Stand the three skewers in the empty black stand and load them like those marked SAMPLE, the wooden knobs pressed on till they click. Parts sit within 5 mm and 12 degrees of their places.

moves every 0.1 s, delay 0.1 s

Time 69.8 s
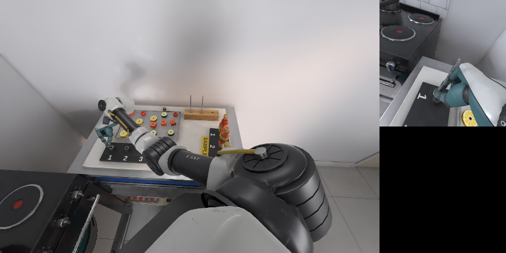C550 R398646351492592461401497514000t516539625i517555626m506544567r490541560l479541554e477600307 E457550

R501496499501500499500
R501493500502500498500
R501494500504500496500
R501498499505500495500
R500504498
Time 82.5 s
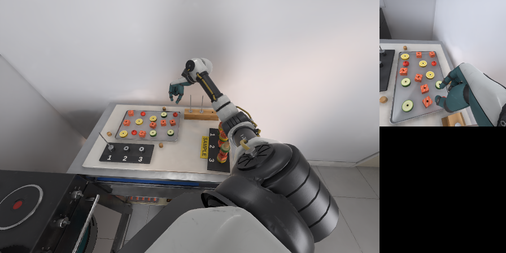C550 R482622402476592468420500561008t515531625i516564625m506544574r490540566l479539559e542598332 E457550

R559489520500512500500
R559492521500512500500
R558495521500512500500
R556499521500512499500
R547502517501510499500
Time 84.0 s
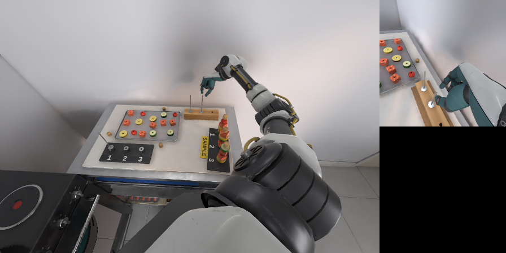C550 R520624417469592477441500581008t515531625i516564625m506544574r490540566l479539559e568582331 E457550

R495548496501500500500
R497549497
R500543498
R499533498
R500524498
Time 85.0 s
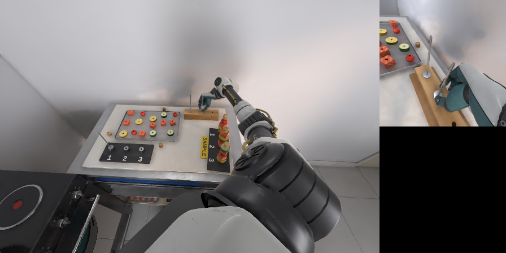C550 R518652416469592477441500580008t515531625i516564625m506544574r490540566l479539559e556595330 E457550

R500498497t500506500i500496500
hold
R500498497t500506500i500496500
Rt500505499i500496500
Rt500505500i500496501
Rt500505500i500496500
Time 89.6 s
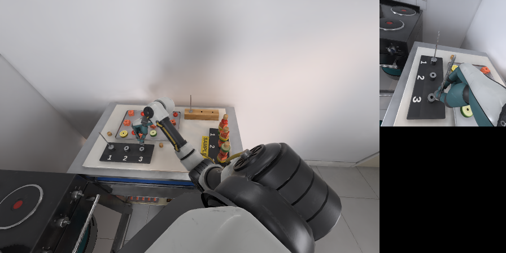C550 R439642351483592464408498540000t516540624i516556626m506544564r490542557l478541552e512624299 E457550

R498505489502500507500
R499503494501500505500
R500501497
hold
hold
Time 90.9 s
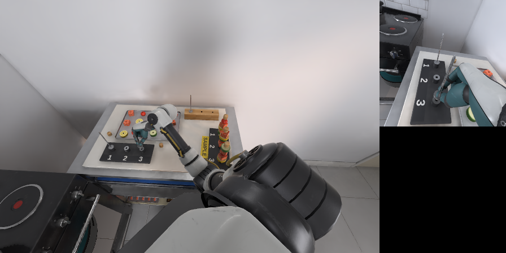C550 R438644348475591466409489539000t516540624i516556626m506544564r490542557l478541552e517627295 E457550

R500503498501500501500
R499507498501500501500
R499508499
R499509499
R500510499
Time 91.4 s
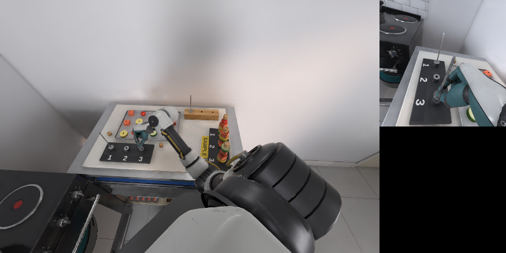C550 R438646348474591468409487539000t516540624i516556626m506544564r490542557l478541552e517627293 E457550

R500511499
R500511499
R500507499
hold
hold
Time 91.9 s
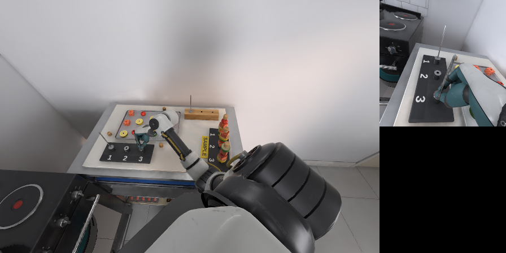C550 R438651348473591468409487539000t516540624i516555626m506544564r490542557l478541552e518628292 E457550

R500498499t500506498i501493498
R500497499t500502499i500498499
R500496499t500499500i500501500
R500493500t500497500i499503500
R502485503501502500500t500495500i499505500
R504475506501504500500t500491500i499508499m500499504r500499504l501498502
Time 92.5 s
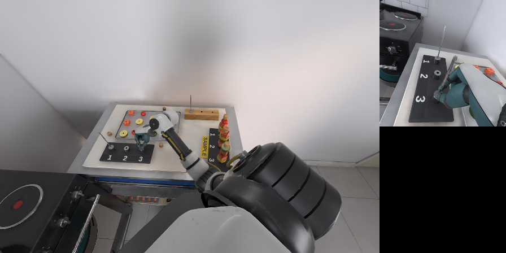C550 R438650348474591468409487539000t516538624i516557626m506544564r490542557l478541552e518628292 E457550

R511463511502508499500t500494500i500506499m500500504l500498503
R518454512503511498500i500503499m500500503l500499502
R526448508505514497500m500500502r500500502l500500502
R530447500505515496500i500499500m500500502r500500502
R533449498503514496500m500500502l500500502
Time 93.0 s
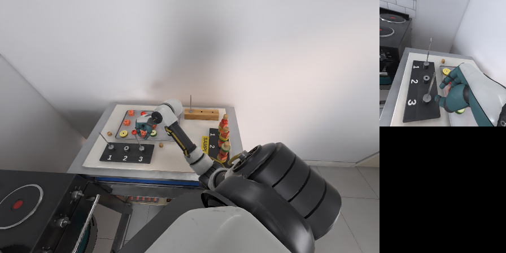C550 R444633353472593476415487551007t515531624i516563625m507544568r490541561l478540555e522627296 E457550

R535452502502512496500m500500502r500500502
R536458515500508497500m500500502r500500502l500500502
R535465528499506497500m500500502r500500502
R534475540498504498500m500500502l501500502
R532485546497503499500m500500502r500499501
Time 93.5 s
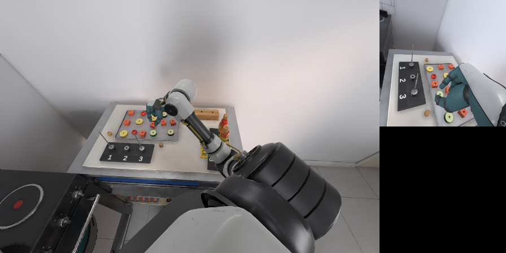C550 R461613358473595484424490565007t516531624i516563625m507543571r490541564l478539558e540619310 E457550

R531494549496502500500m499500502r500499501
R530500550496502500500
R530504551497502500500m500500501
R531506551498503500500
R532507550498503500500
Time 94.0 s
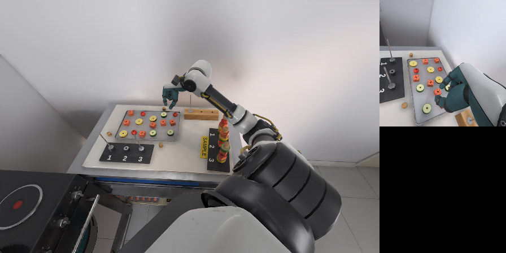C550 R476610380474594479427495568007t516531624i516563625m506543574r490540566l479539559e561598325 E457550

R534508549497504499500
R534509548497504499500
R534510547497504500500
R534511546498503500500
R532512543498503500500
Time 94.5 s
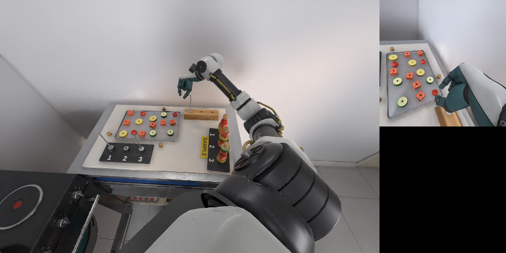C550 R492615404472593476431498572007t516531624i516563625m507543574r490540566l479539559e560591330 E457550

R525511533499503500500
R518508523
R510504511
hold
R500498498
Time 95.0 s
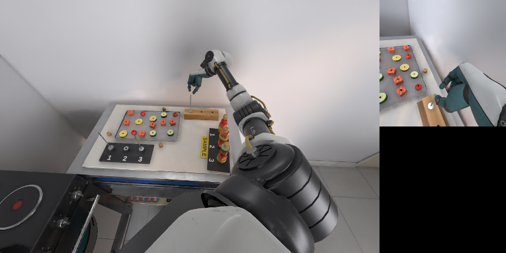C550 R503620418471592474433500575007t516531624i516563625m507543574r490540566l479539559e551588336 E457550

hold
hold
hold
R498507497499501500500
R496518495
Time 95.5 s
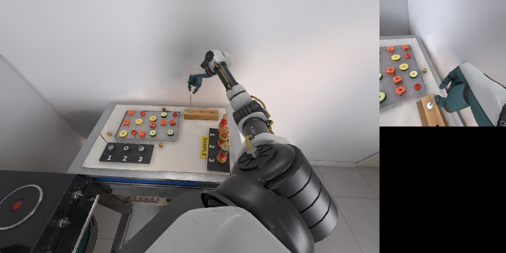C550 R503620419471592475433500575007t516531624i516563625m507543574r490540566l479539559e551588336 E457550

R495533494
R495541494
R496548495
R497549496
R499543498
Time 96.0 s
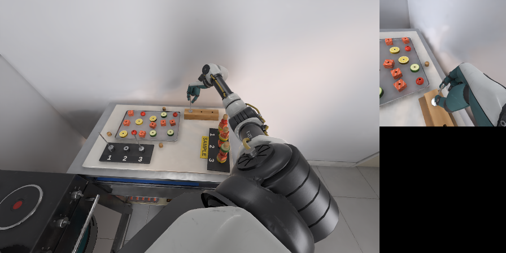C550 R501638417471592474434500575007t516531624i516563625m507543574r490540566l479539559e548594334 E457550

R500534498
R500524498
R500516498
R500509498
hold
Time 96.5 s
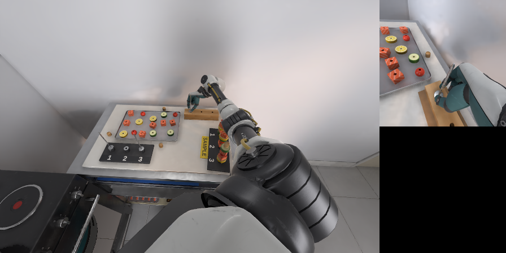C550 R501652417471592474434500575007t516531624i516563625m507543574r490540566l479539559e542596333 E457550

hold
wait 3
R500497497
R500496497
hold
hold
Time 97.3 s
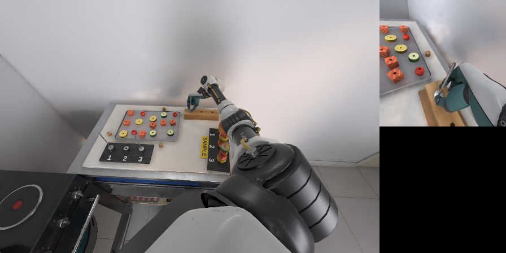C550 R501653417471592474434500575007t516531624i516563625m507543574r490540566l479539559e542597333 E457550

hold
Rt499504500i500496500
hold
R501498498t499504500i500495500
Rt500504500i500495500
Rt500504500i500495500
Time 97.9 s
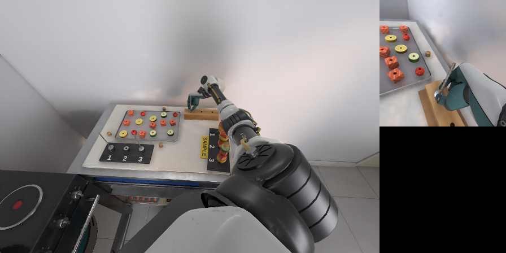C550 R501652417471592474434500575001t515535624i516559625m507543574r490540566l479539559e542597333 E457550

Rt501504500i501495500
Rt500504500i501495500
Rt500502499i500497499
Rt501506498i501493497m500500498r500500498l500500498
Rt501507497i501493496m500500497r500500497
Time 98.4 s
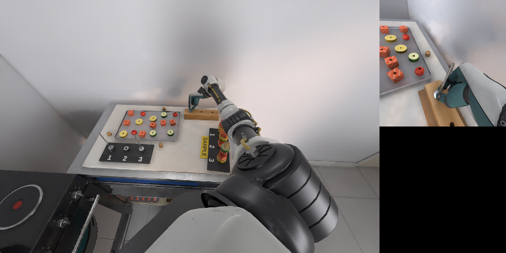C550 R501652417471592474434500575000t515538625i516555626m507543574r490540566l479539559e542596333 E457550

R500498498t501509497i501495497m500500497l501500497
Rm500500497r500500497
Rt501507498m500500497r500500497l501500498
Rt501506498m500500497r500500497l500500498
hold
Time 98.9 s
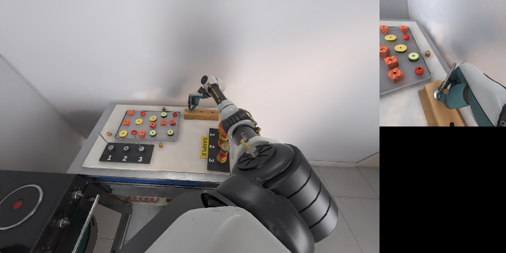C550 R501652417471592474434500575000t515539624i516554625m507543570r490540561l479539556e542596333 E457550

Rm500500497r500501498l500500498
hold
hold
R500488498m500501498r499501499l500501499
R499479498
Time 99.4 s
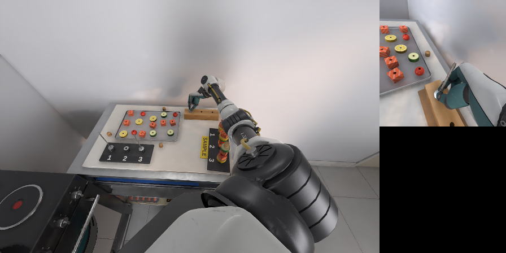C550 R501652417471592474434500575000t515539624i516554625m507544566r491541559l479540553e542596333 E457550

R499470497
R495470495500499500500
R484473490499496500500
R470478485499493501500
R456485479499490501500
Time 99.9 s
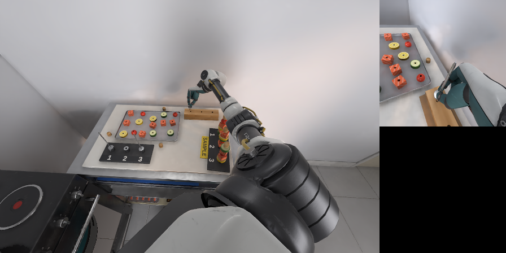C550 R499642416471592474433500574000t515539624i516554625m507545564r490542558l479541553e546596333 E457550

R448490475500489501500
R444495472499488501500
R444496470499488501500
R445498469499488501500
R446498467500489500500
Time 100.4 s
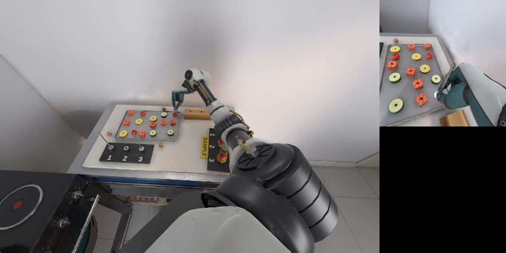C550 R477638405475591468421500561000t515539624i516554625m507545564r490542558l479541553e534601331 E457550

R448500465500490500500
R449499463500490500500
R451500461500491500500
R452500459500492500500
R455501457501493500500
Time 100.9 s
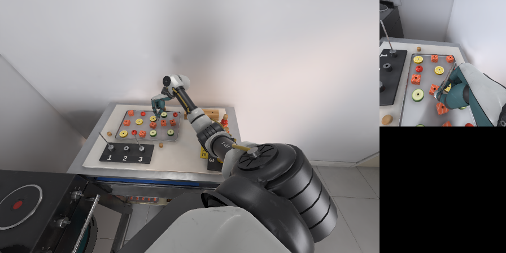C550 R452638389481591464412500547000t515539624i516554625m507545564r490542558l479541553e518607326 E457550

R456501454501493500500
R458501453501494500500
R460502452500494500500
R460502452501495500500
R462502453501495500500
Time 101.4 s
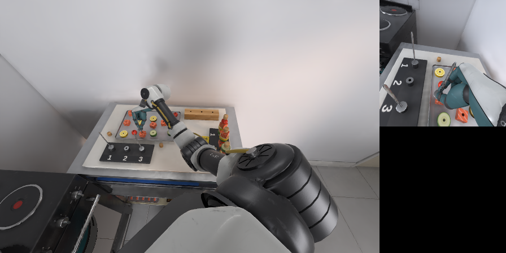C550 R432640369485592463407500538000t515539624i516554625m507545564r490542558l479541553e504613314 E457550

R469501461501496500500
R477500471500496500500
R487499484
hold
hold
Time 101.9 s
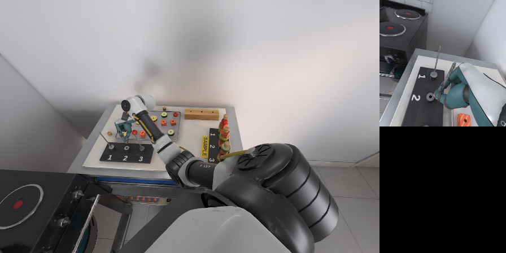C550 R419641354487592463405500532000t515539624i516554625m507545564r490542558l479541553e493615303 E457550

hold
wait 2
R500499499
hold
R500499499
hold
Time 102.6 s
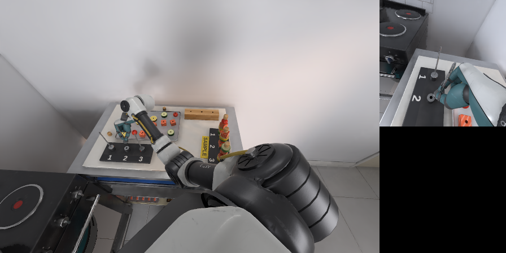C550 R419641354487592462405500532000t515539624i516554625m507545564r490542558l479541553e493615302 E457550

hold
R498499493501500499500
R496500488501500498500
R495503486501500497500
R496504489500500496500
R498504493500500497500
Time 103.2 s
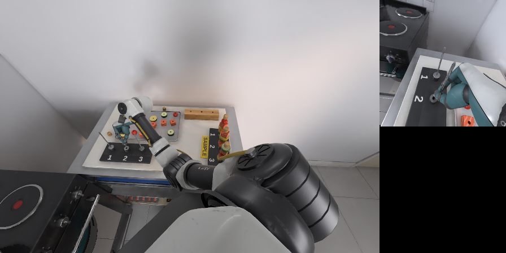C550 R418642351489592463405502532000t515539624i516554625m507545564r490542558l479541553e491616299 E457550

hold
hold
hold
R500496498
R500496498500500501500
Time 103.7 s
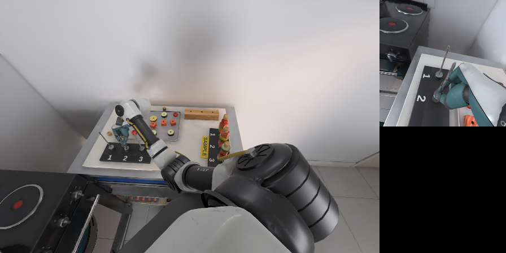C550 R418643350492593463405504532000t515539624i516554625m507545564r490542558l479541553e490616298 E457550

R500499498
R501504498
R501507499
R500508499
R500509499
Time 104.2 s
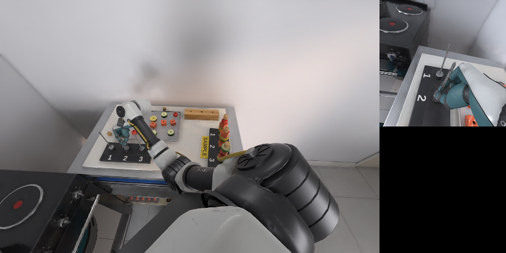C550 R418645349491592463405503532000t515539624i516554625m507545564r490542558l479541553e490616298 E457550

R500509498
R500510498
R500510499
R500506499
hold
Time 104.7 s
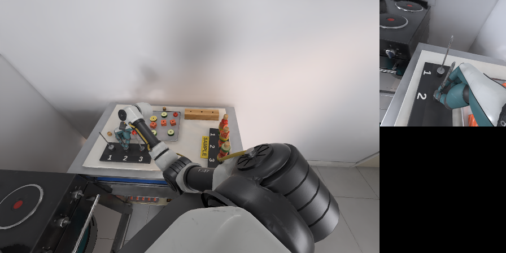C550 R418650349491592463405503532000t515539624i516554625m507545564r490542558l479541553e491617298 E457550

hold
hold
R500497498t501503499i500497499
R500496499t501500500i500499500
R500495499t500498500i500502500
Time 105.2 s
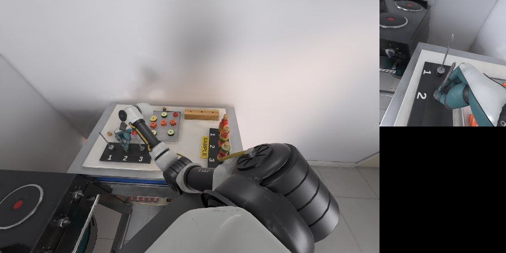C550 R418650349491592463405503532000t515538624i516555625m507545564r490542558l479541553e491617297 E457550

R499494501500501500500t500496500i500504500
R499490506500503500500t500489500i499511500m500500502r500500502l500500502
R499486514500505500500t500478500i499523500m500499505r500499504l500499504
R505488529500510501500t500469500i499531500m500500504r500499504
R512493541500514501500m500499506r500499505l500500503
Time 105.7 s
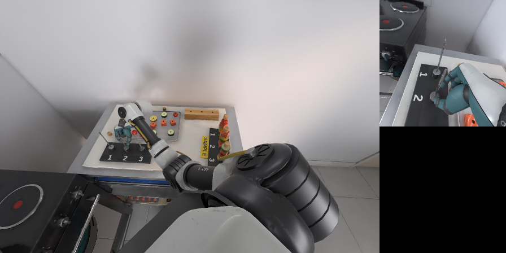C550 R417647353489592463407503536021t515522624i515572626m507544568r490541561l478540555e491616299 E457550

R521499550501517501500t500487500m500500505r500499503l500500502
R526501552501519501500r500500502
R529504551501519501500r500500502l501500501
R529504551501519501500i500501500m500500501l501500501
R529504551501519501500
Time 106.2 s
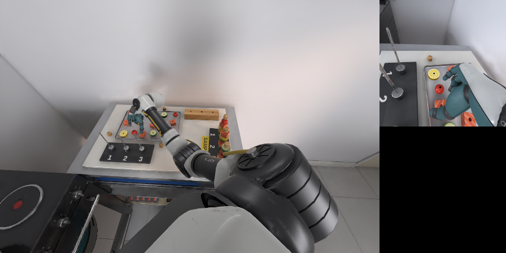C550 R428647376478592468420502560049t515503624i515590625m507544573r490540565l478540558e499614310 E457550

R529504551501519501500l500499501
R529505550501519501500
R528506548501518501500
R523504540501515500500
R517503529501511500500
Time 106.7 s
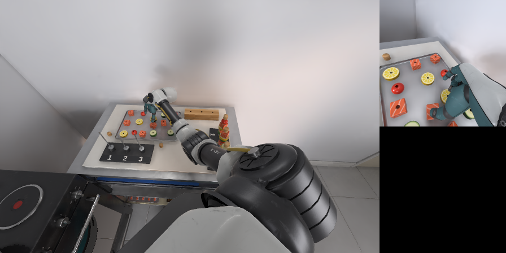C550 R441651401468592477441500581049t515503625i515591625m507544574r490540566l478539559e506609319 E457550

R509500515501506500500
hold
hold
hold
hold
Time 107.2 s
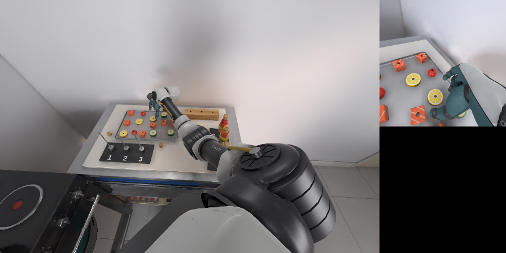C550 R444651407466592480448500585049t515503625i515591625m507544574r490540566l478539559e507607323 E457550

R497506498t500504500i500495500
R495513497
R495518496t500504500i500495500
R496518496500500499500t500504500i500495500
R498516496t500504500i500495500
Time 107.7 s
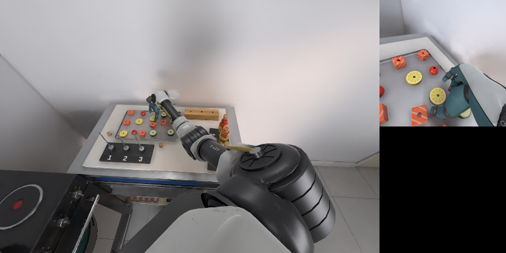C550 R443657406467592480448500585042t515507625i515585625m507544574r490540566l478539559e505606322 E457550

R499513497t500504500i500495500
R501507498t500504500i500495500
Ri500495500
Rt500503500i500495500
R500498499t500504500i500495500
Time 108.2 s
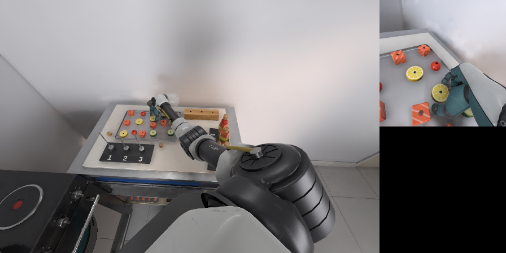C550 R442662406467592479448500585033t515513625i515577625m507544574r490540566l478539559e504606322 E457550

Rt500504500i500495500
Rt500504500i500495500
Rt500504500i500495500
Rt500501500i500499500
Rt500505499i500495499m500500499r500500499l501500499
R500492498t501506499i501494499m500500497r500500497l501501498
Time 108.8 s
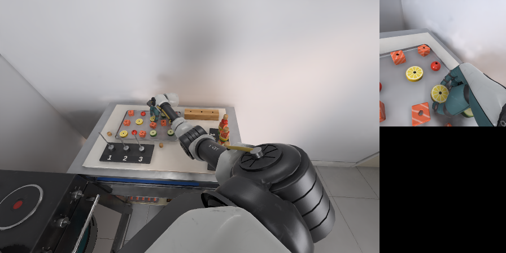C550 R442662406467592479448500585026t515516625i515572626m507544574r490540566l478539559e503606323 E457550

R500482497t501507499i501493499l501500497
R500468491500498500500m500500497r500500497
R499457480500494500500t500506500m500500497r500500497l500500498
R497451467500489500500m500500497r500500497l500501498
R496453456500486500500
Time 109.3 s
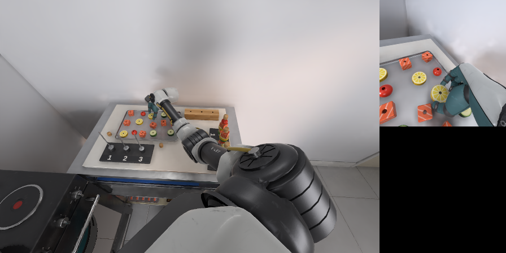C550 R442650402468592478444500583025t515517625i515570626m507544569r490540562l479539556e506608321 E457550

R494457449500485500500t500506499m500500498r500501498l500501498
R494460446500484500500
R495462445499484500500
R498463444499484500500
R500464443499484501500
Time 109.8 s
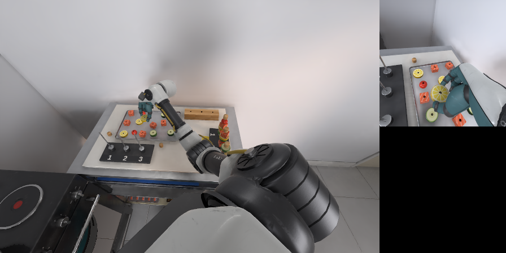C550 R440631379474593472426500568024t515518624i515570626m507544567r490541560l479540553e510615314 E457550

R502465443499484501500
R502469448499485501500
R501476457499488500500
R500484471499492500500
R499491485
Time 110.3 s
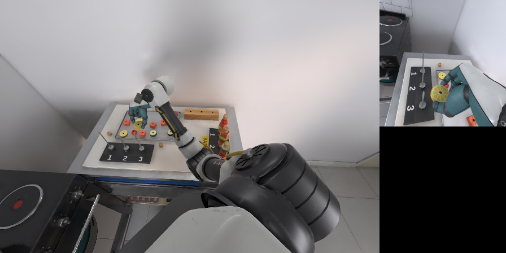C550 R441618356480592467414499550024t515518624i515570626m507544567r490541559l479540553e510619308 E457550

R499496494499498500500
hold
R500499499
hold
R499499497
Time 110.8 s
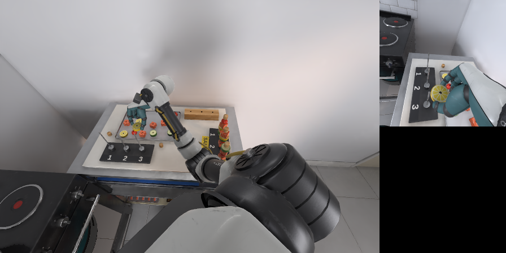C550 R441617354481592466412500548024t515518624i515570626m507544567r490541559l479540553e510619307 E457550

R494499490
R489501483
R489503482
R492507486
R496508492
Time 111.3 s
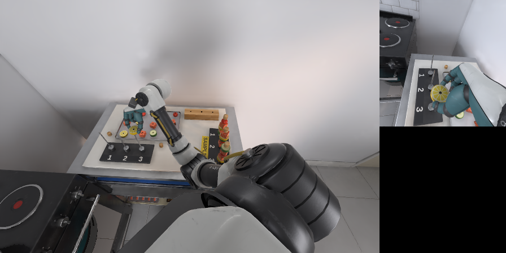C550 R438618349481592466412500548024t515518624i515570626m507544567r490541559l479540553e505621303 E457550

R498509497
R500509499
R500511499
R500520498
R499531498
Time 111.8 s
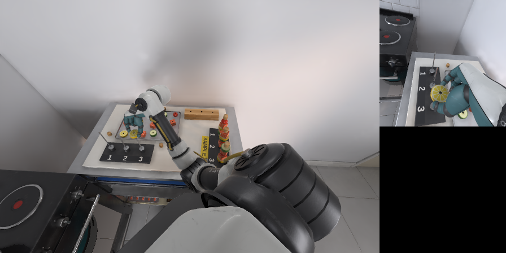C550 R437623348481592466412500548024t515518624i515570626m507544567r490541559l479540553e505622299 E457550

R500542498
R500548499
R500549499
R500544499
R500533499
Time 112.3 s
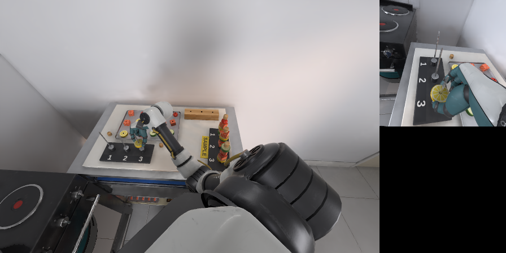C550 R437644348481592465412500548024t515518624i515570626m507544567r490541559l479540553e510626293 E457550

R500521498
R500509499
hold
R500499499
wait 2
R499497499t500503500i500497500
R499496499t499500500i500499500
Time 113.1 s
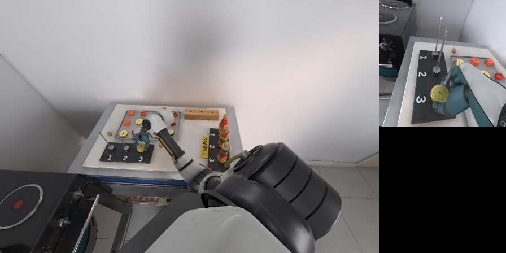C550 R437652348481592466412500548024t515518624i515570626m507544567r490541559l479540553e511627291 E457550

R500494499t500498500i500502500
R500494501t500496500i500504500
R501491510t500490500i500513500m500500502r500500502l500500501
R502490521t500492500m500500504r500499503l500500502
R503491538t500497500m500500505
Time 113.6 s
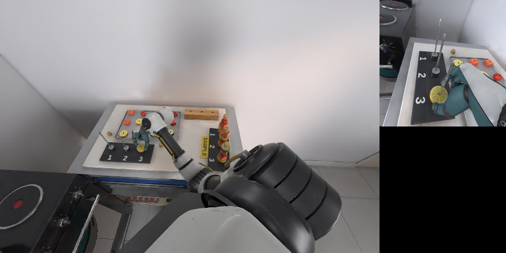C550 R437650350481592466412500548032t515513625i515576626m507544567r490541560l478540554e511627292 E457550

R504496552m499500505r500499503l500500502
R505498562501499499500r500500502
R507500563r500500502l500500502
R511500561501500500500m500500501r500500502
R515500557i500499500r500500502l500500502
